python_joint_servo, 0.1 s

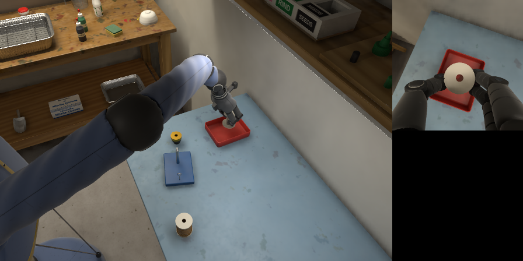R joints 120 -7 -125 73 -46 20 -122, 932 272 93, 32 19 -93, 50 -86 0, 16, tips 0 -21 176, 15 19 178, -15 16 178. Torso joints 555. Base. Camera 612 -594 1017, 14 66 -74, 98 -20 1
arm.servo_j([2.088, -0.122, -2.175, 1.280, -0.807, 0.356, -2.123])
arm.gripper.move(0.016)
arm.move_thumb(0.000, -0.021, 0.176)
arm.move_index(0.015, 0.019, 0.178)
arm.move_middle(-0.015, 0.016, 0.178)
torso.move(0.555)
base.move(0.000, 0.000, 0.000)

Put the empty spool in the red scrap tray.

arm.servo_j([2.060, -0.122, -2.184, 1.287, -0.793, 0.324, -2.119])
arm.gripper.move(0.001)
arm.move_thumb(0.000, -0.015, 0.175)
arm.move_index(0.015, 0.015, 0.176)
arm.move_middle(-0.015, 0.012, 0.176)
